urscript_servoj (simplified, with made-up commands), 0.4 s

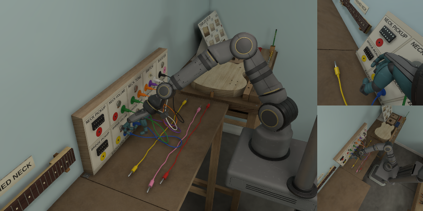R joints 25 34 43 106 8 9 -32, 544 175 117, 5 17 -98, 84 52 13, 24, tips 13 14 91, 13 65 92, 5 36 62. Torso joints 588. Base. Camera 75 902 797, 38 -76 -53, -90 -43 -2
servoj([0.4350, 0.5850, 0.7556, 1.8431, 0.1341, 0.1640, -0.5527])
rq_move(179)
set_thumb([0.013, 0.014, 0.091])
set_index([0.013, 0.065, 0.092])
set_middle([0.005, 0.036, 0.062])
set_torso([0.588])
set_base([0.000, 0.000, 0.0000])

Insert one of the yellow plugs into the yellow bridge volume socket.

servoj([0.4324, 0.6538, 0.7623, 1.9723, 0.2810, -0.0623, -0.3815])
set_thumb([0.014, 0.014, 0.091])
